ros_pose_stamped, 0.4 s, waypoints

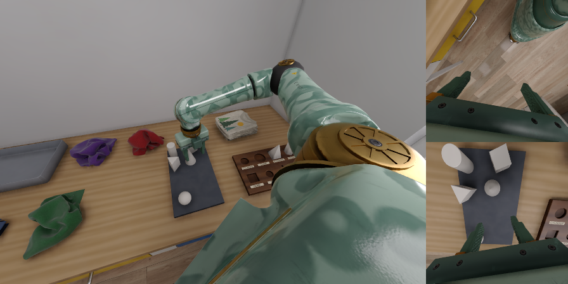R 423 -297 140, 0 0 -100, -29 -96 0, 59. L 296 380 194, -1 0 -100, -100 3 1, 110. Base. Head -49 46. Camera 117 -61 601, 46 -52 -72, -75 -66 0
right_pose: {position: {x: 0.4227, y: -0.2968, z: 0.1404}, orientation: {x: 0.989, y: -0.145, z: 0.001, w: 0.001}}
right_gripper: {position: 0.0590}
left_pose: {position: {x: 0.2962, y: 0.3796, z: 0.1941}, orientation: {x: 0.697, y: -0.717, z: -0.003, w: 0.001}}
left_gripper: {position: 0.1100}
base: {forward: 0.0000, left: 0.0000, turn_left: 0.000}
head: {pan: -0.851, tilt: 0.800}

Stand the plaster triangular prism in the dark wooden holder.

right_pose: {position: {x: 0.5203, y: -0.2459, z: 0.1163}, orientation: {x: 0.993, y: -0.117, z: 0.001, w: -0.001}}
left_pose: {position: {x: 0.2961, y: 0.3795, z: 0.1940}, orientation: {x: 0.697, y: -0.717, z: -0.002, w: 0.002}}
base: {forward: 0.0000, left: 0.0001, turn_left: 0.000}
